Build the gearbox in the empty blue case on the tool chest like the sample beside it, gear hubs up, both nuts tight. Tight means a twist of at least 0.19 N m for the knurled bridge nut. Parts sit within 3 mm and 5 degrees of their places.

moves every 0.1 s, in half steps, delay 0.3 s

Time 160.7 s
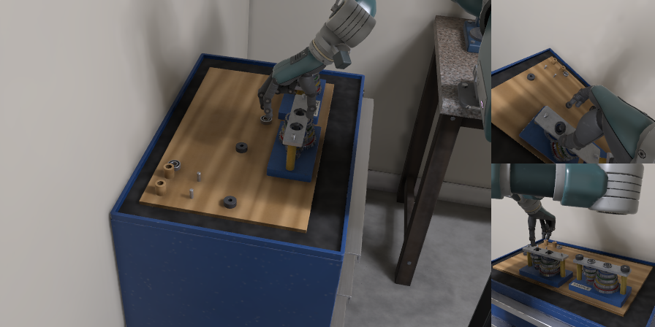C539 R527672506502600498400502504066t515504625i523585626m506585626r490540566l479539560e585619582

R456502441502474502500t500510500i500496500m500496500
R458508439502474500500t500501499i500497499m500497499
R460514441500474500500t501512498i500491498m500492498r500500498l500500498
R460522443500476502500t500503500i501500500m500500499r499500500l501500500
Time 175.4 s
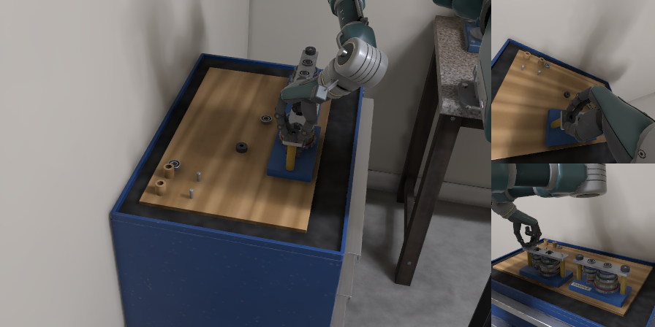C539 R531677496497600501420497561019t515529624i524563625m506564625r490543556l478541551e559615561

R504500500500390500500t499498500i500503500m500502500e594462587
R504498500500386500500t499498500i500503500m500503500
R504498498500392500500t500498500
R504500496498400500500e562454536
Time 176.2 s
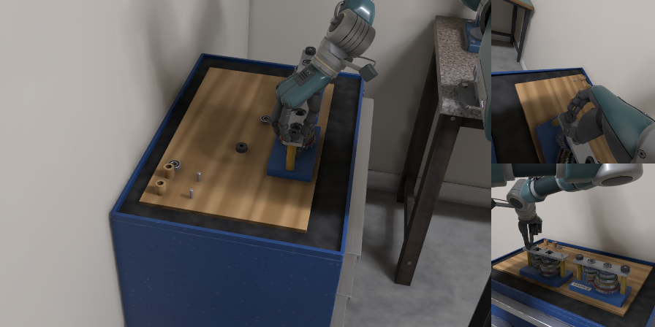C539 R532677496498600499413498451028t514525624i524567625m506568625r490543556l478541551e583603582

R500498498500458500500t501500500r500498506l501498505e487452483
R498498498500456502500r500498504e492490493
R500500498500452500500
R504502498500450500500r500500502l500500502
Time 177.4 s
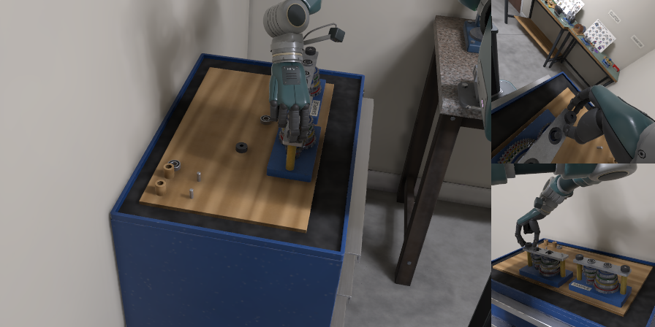C539 R531677497501600497519497402028t515525624i524568625m506568625r490541564l478539558e575603577

R502500498502386500500
R500498500502388500500e443490420
R500496498502388500500
R500498498504392500500t500503500i500497500m500498500
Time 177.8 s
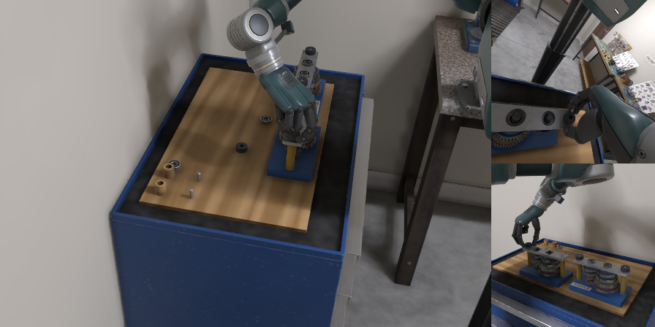C539 R531676496503600497584496447028t515525624i524568625m506568625r490541566l478539560e560606563

R502500498504420500500t500505500i500495500m500495500e477490456
R502500500502456502500t500505500
R500500500502492502500t500505500i500495500m500495500
R500502500502520500500t500502499i499499499m500500499
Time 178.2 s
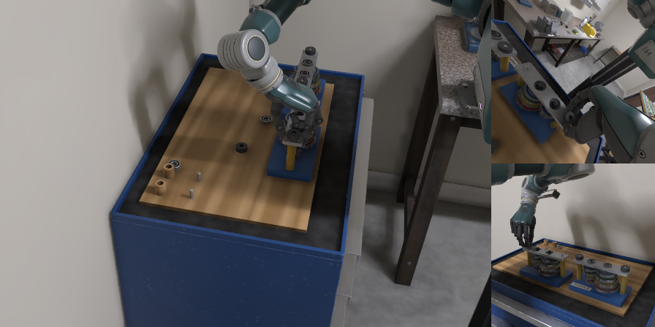C539 R531676496504600499597497523028t515525624i524568625m506568625r490540566l478539560e550605548

R500502500500560500500t501507498i499497499m500498499r500500499l501500499e512508525
R502502500500594502500t502512496i499495498m500495497r500500497l501500497
R502500500500612502500t502513497m500494498e539512567
R504500500500616502500i499494498r500500497
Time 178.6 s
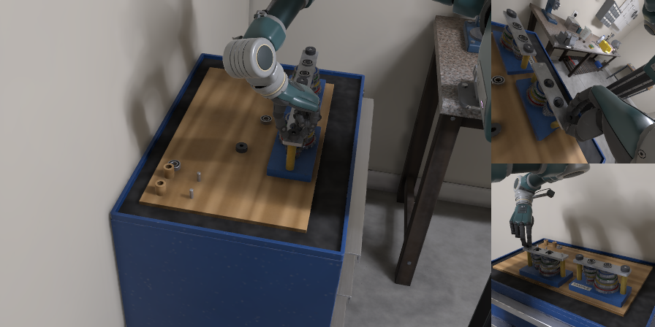C539 R531676496503600501594497535021t514528625i524563626m506564626r490540566l478539560e549604546

R504502498500616502500m500494498r500500497l501500497
R504502498500616500500t503511497
R504502498500616500500r500500497
R504502498500616502500r500500497l500500498
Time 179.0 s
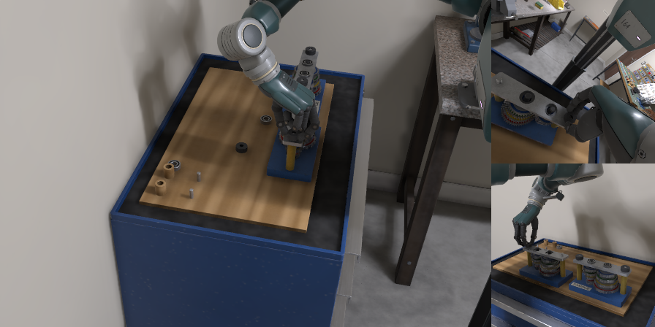C539 R531676496503600499593497463019t514530624i524563625m506565625r490540563l479539557e557606559

R504502498500612502500
R504504498500604502500e558442538
R504504498500586502500r499501498l500501498
R502502498500566502500
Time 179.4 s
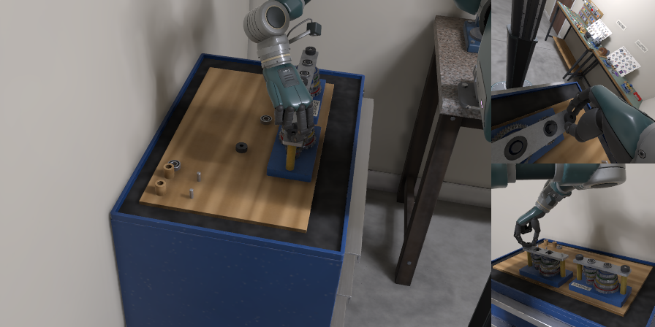C539 R531676496502600497536497407019t514530624i524563625m506564625r491540560l479539554e572608575

R502502498500552502500e516460503
R502502498500548500500
R504502498500546500500r500502499l500501499e506470496
R504502496500548500500e513508509
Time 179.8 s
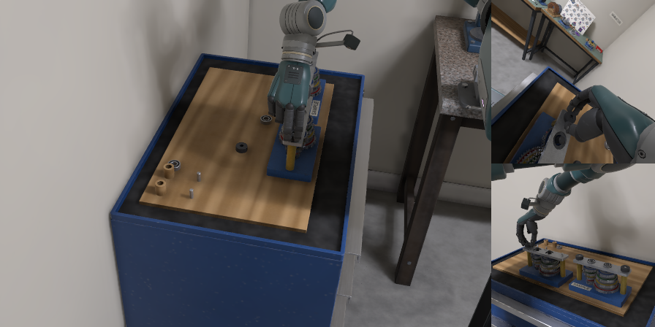C539 R531676496500600497475497403019t515530624i524564625m506564625r490540557l479540552e581597580

R504502496502550500500e519546519
R504502496502552502500
R504502496502552502500
R504502496502558502500
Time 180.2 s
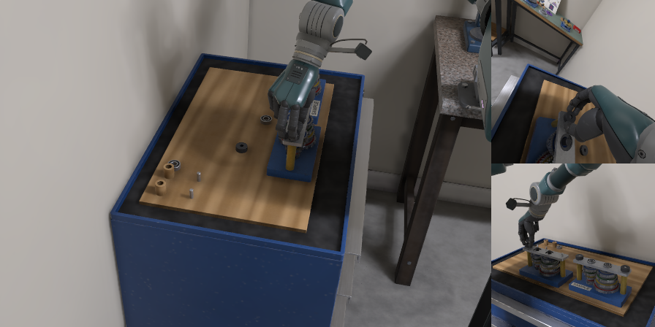C539 R531676496499600497444497417019t515530624i524564625m506564625r490542556l478541551e583592580

R502504496502576500500
R502502496500594502500e452548473
R502502494500608502500
R500502494502614502500e405542427
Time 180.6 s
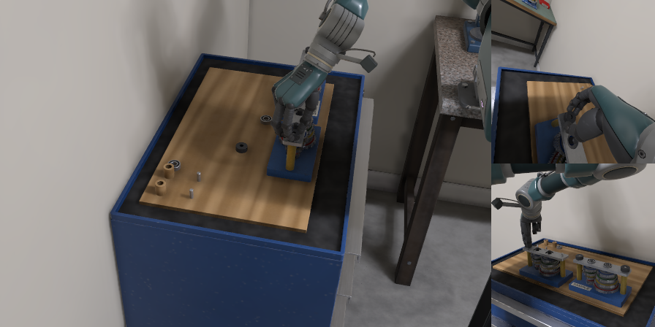C539 R531677496498600498417498444019t515530624i524564625m506564625r490542556l478541551e585602583

R500502496502616502500e402538411
R500500496502608502500e414528408
R502500496502570502500
R502500496502528500500
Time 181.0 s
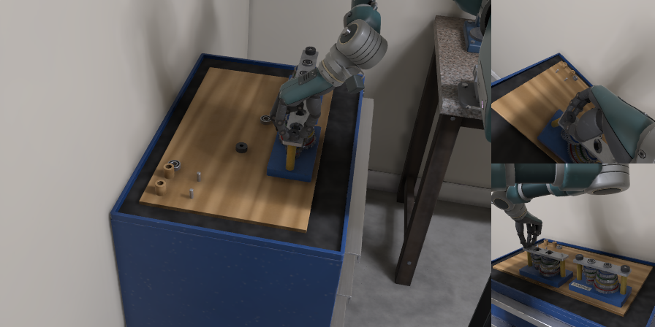C539 R531677496498600499401498513019t515530624i524564625m506564625r490542556l478541551e571611573

R502500498502506500500
hold
hold
R502500496500488500500t501509498i499496499m500496499r500501500
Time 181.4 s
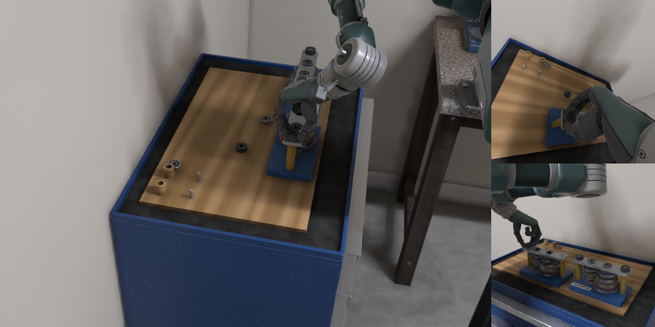C539 R531677496498600501420498561019t515530624i524563625m506564625r490542556l478541551e560616561

R502502498500472500500t500503500i500499500m500499500e518484523
R502502498500438500500t500499500i500501500m500501500r500499500
R502502498500408500500t500499500i500501500r500499500e571460575
R504500500500390500500t500498500i500502500m500502500
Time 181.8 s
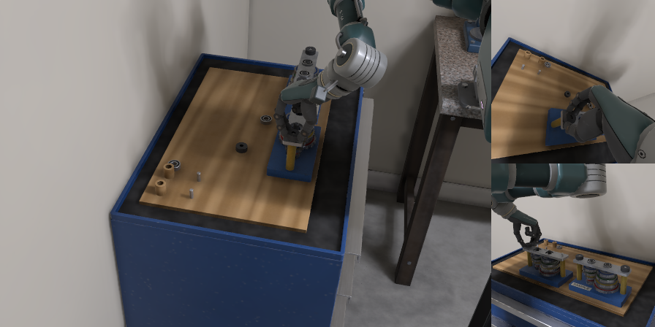C539 R531677496498600501420498560019t515530624i524563625m506564625r490542556l478541551e560615562

R504498500500388500500i500502500m500502500
R502498498500394500500i500502500e582464556
R502498496500400500500
R500498496498416500500
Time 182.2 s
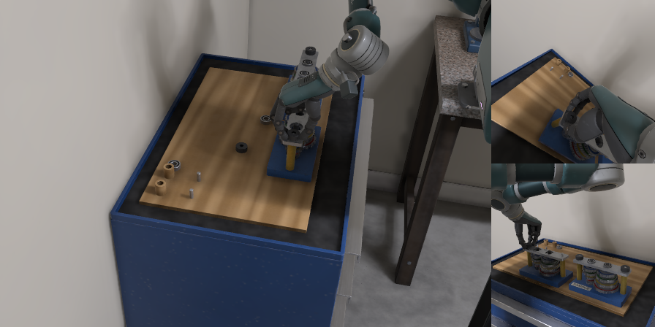C539 R531678496498600500400498505023t515527624i524565625m506565625r490542556l478541551e572609574

R500496498496438500500e514446501
R500498498498454500500i500499500
R500498498500458500500e487440481
R502500500500458500500t500499500i499500500r500499502l500499502
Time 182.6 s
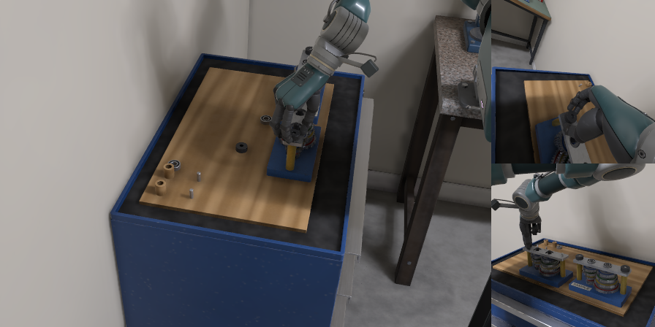C539 R531677496498600499420498440025t515527624i524567625m506567625r490542556l478541551e584600582

R500498500500458500500i500501500m500501500r500498503l501498503e491480489
R500500498500456500500e501534510
R502500496500452500500l501499502e507570519
R504500496500450500500r500500502l500500502e503578514
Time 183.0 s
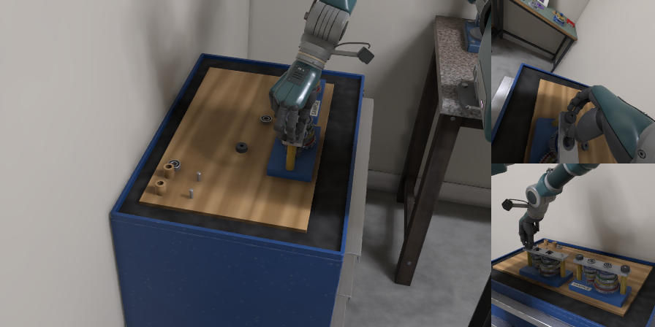C539 R531677496499600497441497420025t515527624i524566625m506567625r490542556l478541551e582589578

R504500496500448500500i500501500r500501505l500501504e496572506
R502500496500432500500l500500504
R500500496500408498500r500500504l500500503
R498498496500390498500l500500502
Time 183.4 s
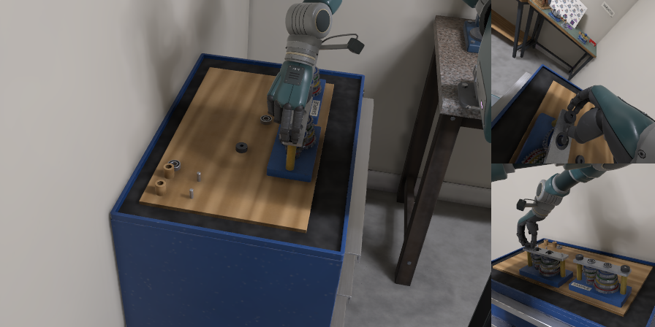C539 R531677497499600497473497404027t515526624i524567625m506568625r490540560l479539554e582599581

R498498496500386500500r500500502e424520439
R500498496500386500500
R502498496500386500500e425498423
R502498496502388500500l501499501
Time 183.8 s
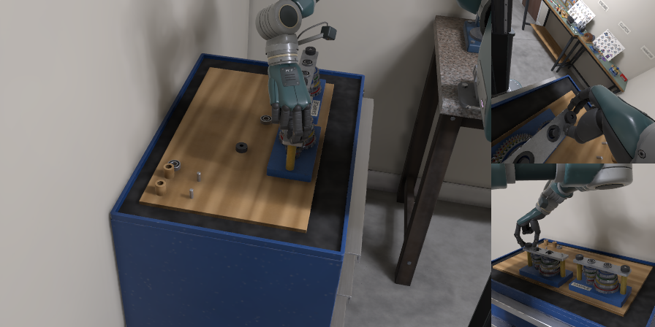C539 R531677497501600497533497406027t515526624i524568625m506568625r490540565l478539558e573609575

R500498498502388500500e438484417
R500498498504386500500e447482422
R500498500504388500500t500501500e459478431
R500500500502412500500t500505500i500496500m500496500
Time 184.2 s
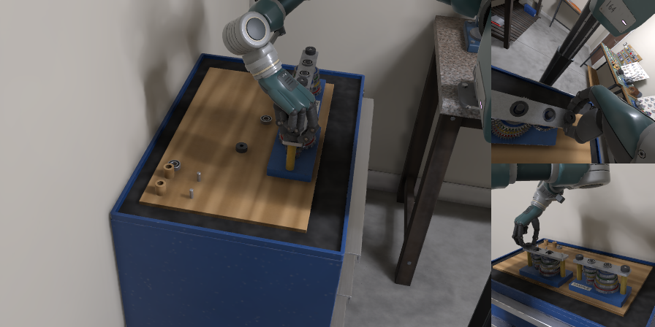C539 R531676496503600497591496459027t515526624i524568625m506568625r490540566l478539559e558609560

R500500500502444500500
R502500498502480502500t500505500m500496500
R502500498502510502500t500499500i500496500m500501500
R502500500502550502500i500496500m500501500
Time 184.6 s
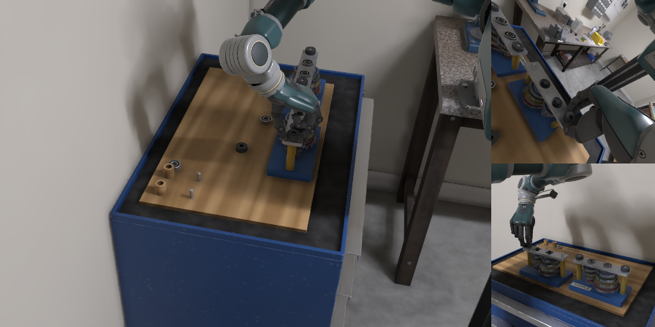C539 R531676496504600500595497532026t515527624i524568625m506568625r490540566l479539560e550606547

R502502500500586502500t500504499i499500500m500499500
R502502500500608500500t500509498i499498499m500496499r500500499l500501498e534506560
R502500498500616500500t501511498i499498499m500495499r500500497l500500497
R502500496500616502500t501511497i499496499m500495498l501500497e555500578
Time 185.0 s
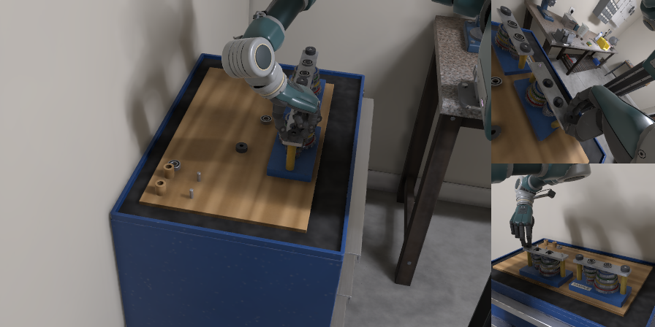C539 R531677496503600501596497527022t515528625i524564625m506566625r490540566l479539560e550607548

R504500496500616502500t502511497i499495498m500493497r500500497l501500497
R504500496500614502500r500500497e573496579
R502500496500614502500t501511497m500494498l500500498
R502500496500610502500t501512497m500494498r500500497l500500498e578482564
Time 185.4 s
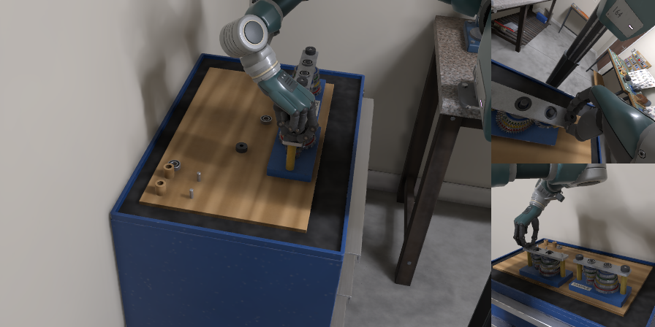C539 R531677496503600499586497450019t515530624i524564625m506566625r490540564l479539557e560608562

R502500498498606502500l500500498e569474549
R500500498498594502500r500500497l500501498
R500500496500574502500m499493498l500501498e533458516
R500500496500558500500r499501498e514450503
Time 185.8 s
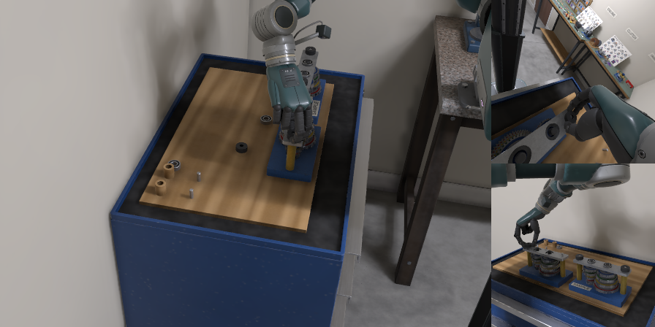C539 R531677496501600498523498403019t515530624i524564625m507565625r491540561l479539555e575606576

R500500498500550500500
R500500498500550500500l500501499e510474503
R500500498500550500500r500501499
R500502498500552500500
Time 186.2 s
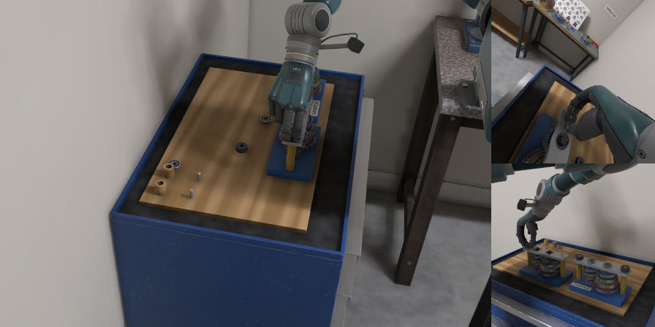C539 R531677496499600497468497405019t515531624i524564625m506565625r490540558l479540552e582597580

R500502496500552502500
R500500496500552502500r500501499l500501499
R500500498502560500500
R500502496502578500500e477544490
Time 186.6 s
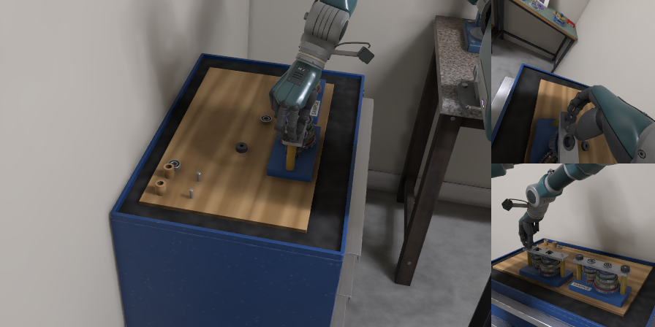C539 R531677496499600497437497422019t516531624i524564625m506565625r490541557l478541551e584595581

R500500496500594502500
R498500498500606502500
R498500498502614502500e407540427
R498500498502616502500e402532411
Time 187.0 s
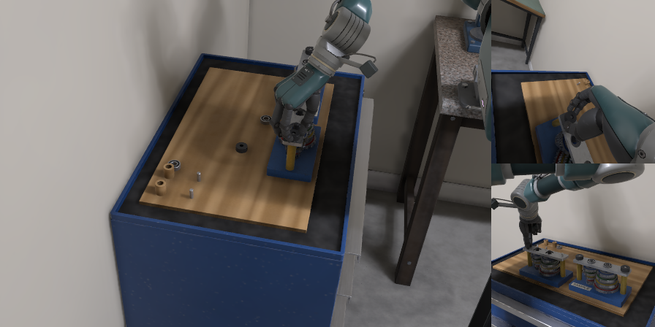C539 R531677496498600499410498457019t516531624i524564624m506565625r490542556l478542551e582604581

R500500498502608502500t499513496i499495499r500501500e414524408
R502498498502570500500
hold
R502500500502506498500
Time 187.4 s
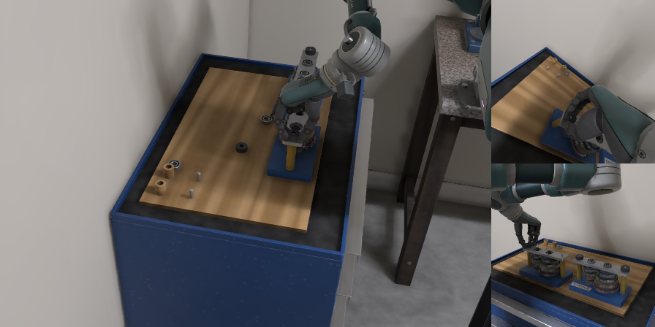C539 R531677496497600500406498533019t516530625i524563624m506564625r490542556l478542551e565613568

hold
R502500500
R502500500500498500500t501510497i500497499m500495498
R502500500500488500500t500503499i500499500m500498499
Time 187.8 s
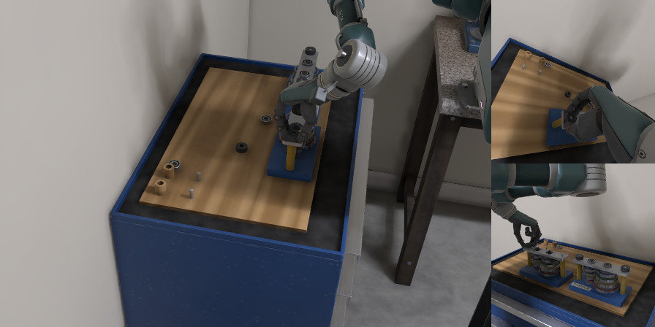C539 R531677496498600501421497561019t514530624i523563625m506565625r490543556l478542551e559615561

R502500500500472500500t500499500i500501500m500501500e518480525
R502500500502438498500t500499500i500502500m500502500
R502500500502408498500t499499500i500502500m500503500
R504500500500390498500t499499500i500503500m500503500e594460587
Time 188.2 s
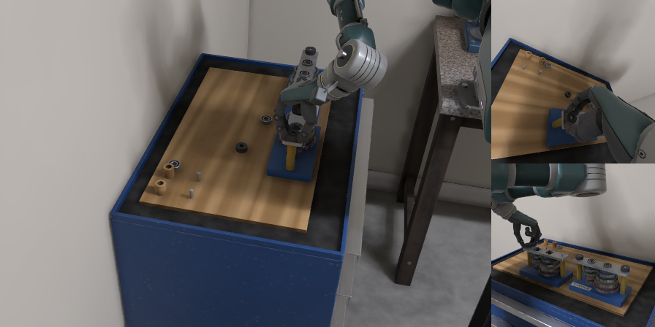C539 R531677496497600501419497559019t514529624i524563625m506565625r490543556l478542551e559615561

R506500500500386498500t499498500
R504498498500392500500i500501500
R502500498498400500500e563454538
R500498496498416500500
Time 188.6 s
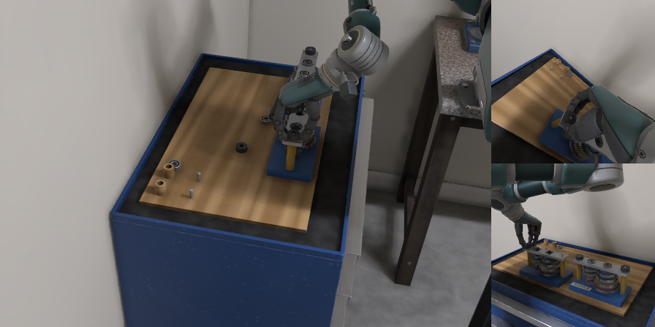C539 R531677496498600501401498516024t515527625i524565625m506567625r490543556l478542551e571608574

R500498498498440500500
R500498498498456500500e501450492
R502498498498460500500
R502498498498462500500
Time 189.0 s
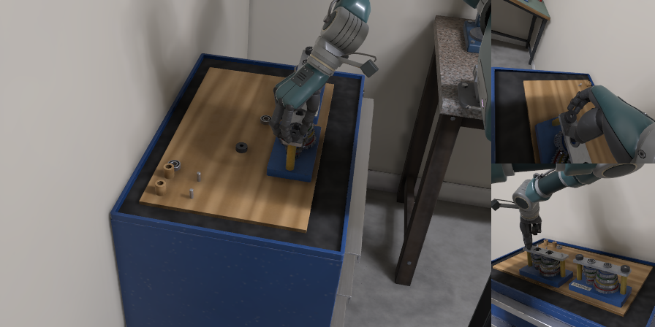C539 R531677496498600499420498440027t514525625i524567625m506568625r490543556l478542551e583599581

R500498500500462500500
R498500498502460500500r500498503l500498504e494502498
R500500496500456500500i500501500r500497503l500499503e507558521
R506502496498452498500t501500500r500497503l500499503e510584527
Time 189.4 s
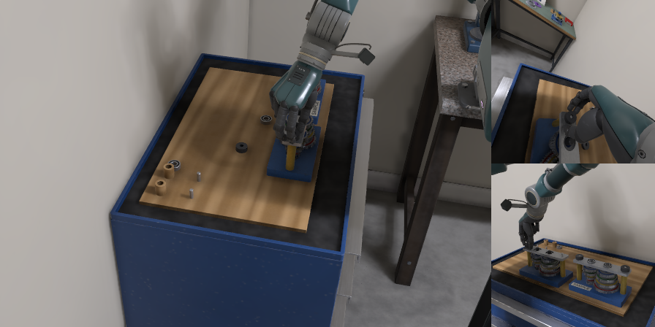C539 R531677496499600497441497419027t514525625i524567625m506568625r490543556l478542551e582588578

R504500498500452500500r500498503l500500503e507578519
R502500496500446500500r500500506l500500503
R500500496500426500500r500501504l500500502
R500498496500402500500r500501503l500500502
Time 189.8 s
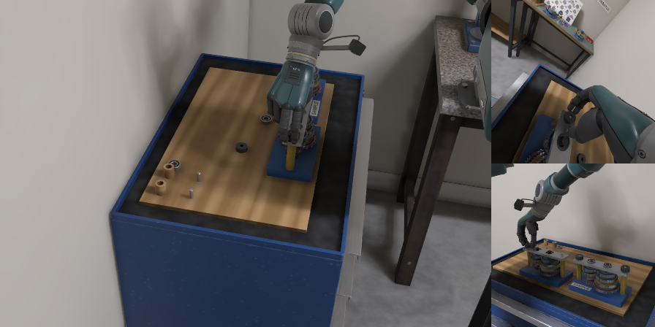C539 R531677496500600497468497405028t514525625i524567625m506568625r490540559l478541554e581595580

R500498496500390500500m501500500r500500502l501498503
R500498496500386500500e422518434
R500498496500386498500l501500501
R500498496502386500500r500500501l500500501e425498421
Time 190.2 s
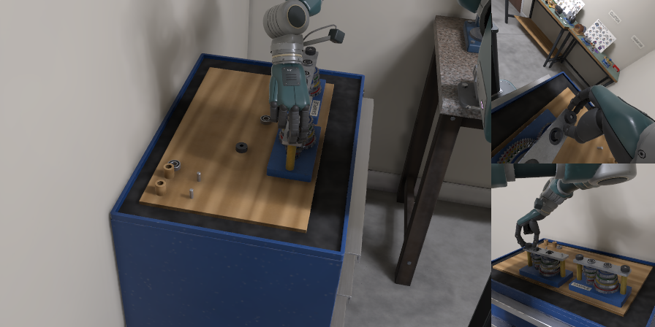C539 R531677497500600497510497401028t515525625i524568625m506568625r490540564l478541556e576606577

R502500498502388500500e433492419
R502498498502388500500e441484420
R500498498502386500500e449480420
R500498498504392502500t500504500i500499501m500497500
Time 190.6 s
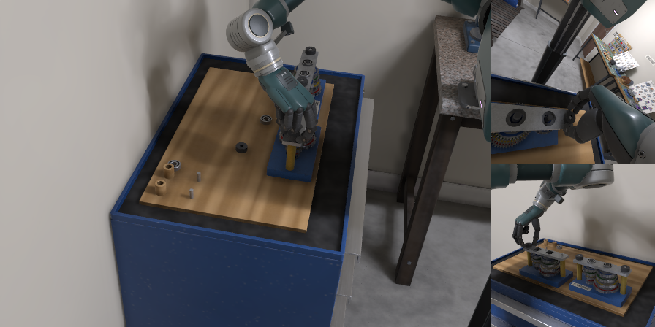C539 R531677496503600497579496438028t515525625i524568625m507568625r490540565l479539559e560609563

R500500500504420502500t500506500i500497501m500495500
R500496500502456500500i500496500
R502500500502492500500t500505500i500494500m500495500
R502502500502520502500t500504498i500498499m500499499
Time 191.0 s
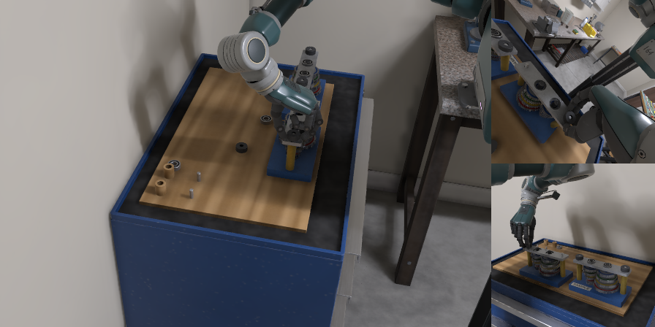C539 R531677496503600499597497523027t515526625i524568625m507568625r490540566l478539560e550606548

R500502500502560502500t500510497i499497499m499497498r500501498l501500498e512506525
R502502500500594500500t502514495i499495498m499495497r500500497
R502502500500612500500l501501497
R504502500500616502500m500494498r500500497
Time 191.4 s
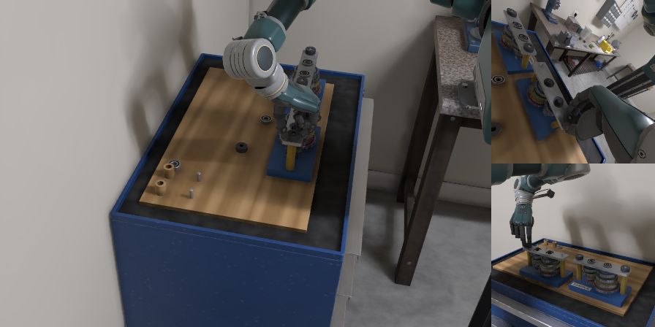C539 R531677496503600500594497535021t515529625i524564626m507565626r490540566l478539560e550606547

R504502498500618502500t503512497r500500497l501500498e559496578
R504502498500618502500i499494498l500500498
R504502498500616502500m500494498r500500497l500500498
R504502498500616502500
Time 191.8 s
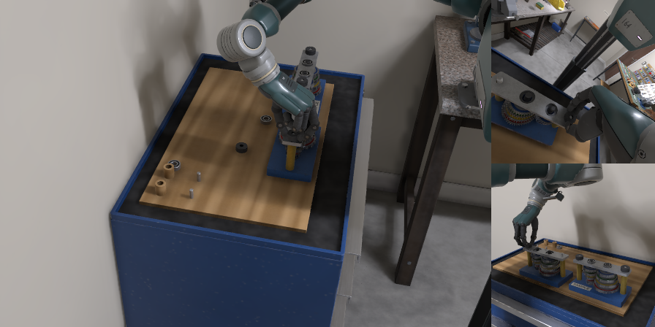C539 R531677496503600499593497464019t514531624i524564625m506565625r491540563l479540557e557609559

R504502498498612502500r499500497l500501498
R504504498500604502500e565456545
R502502496500586502500
R502502496500566500500t504512497r500501498l500501498e522444508
